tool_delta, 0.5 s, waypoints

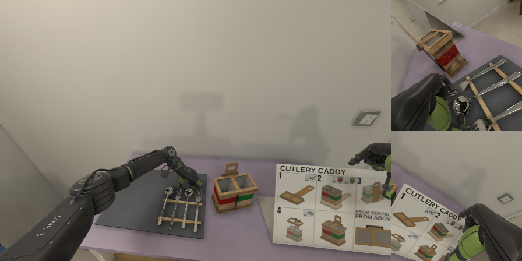R 481 302 260, 0 100 0, 20 0 98, 68, tips 15 -10 124, 15 102 125, 6 43 74, -10 41 66, -21 40 59. L -30 596 420, -1 99 -14, -99 1 11, 32, tips 16 -15 108, 15 -79 109, 6 -44 75, -10 -40 66, -21 -39 60. Camera 631, 0 51 86, 100 0 0

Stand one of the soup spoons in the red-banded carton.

R500500500500500500501t501500500i500501500m500500500r500500500l500500500 L499503518500499500501t500500500i500500501m500501500r500500500l500500500
